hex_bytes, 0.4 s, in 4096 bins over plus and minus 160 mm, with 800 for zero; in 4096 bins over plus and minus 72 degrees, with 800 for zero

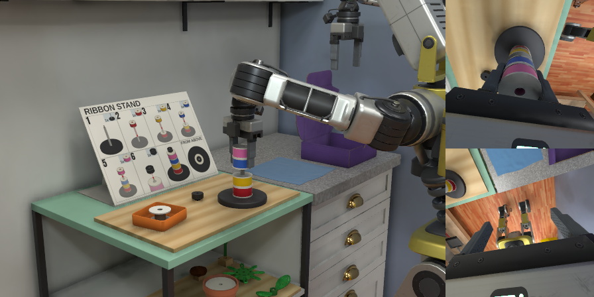R 366 166 1657, 0 100 0, 70 0 72, 110. L 53 414 1476, 0 100 0, 67 0 -74, 55. Base. Camera 1412, 0 25 97, 100 0 0

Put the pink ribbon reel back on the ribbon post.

8008008008008008000008028068F180080080093D800800800
